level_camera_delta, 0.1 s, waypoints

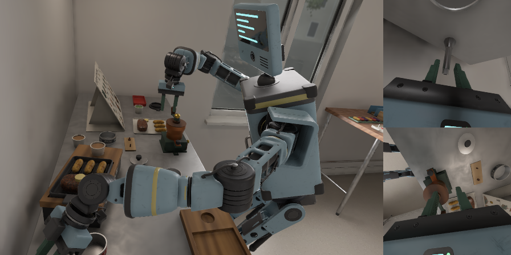R -39 411 1036, -2 100 0, -99 -2 -16, 42. L -245 557 355, -46 76 -45, 69 -1 -72, 36. Base. Camera 637, 7 43 90, 99 -16 0

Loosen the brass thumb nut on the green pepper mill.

R500501500500499500500 L490517492500500500500 B500500500
